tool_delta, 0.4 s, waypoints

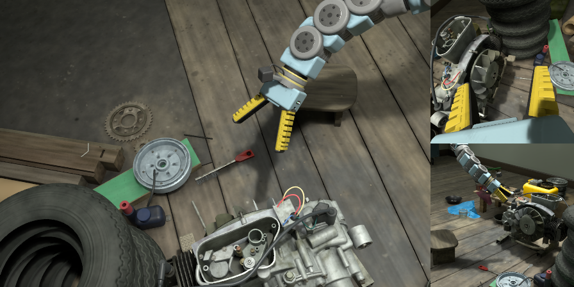R -20 816 520, -57 58 -58, -72 -2 69, 92. Base. Camera 1213, -12 84 53, 99 14 0

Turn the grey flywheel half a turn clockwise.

R417498560500500500501 B500500500
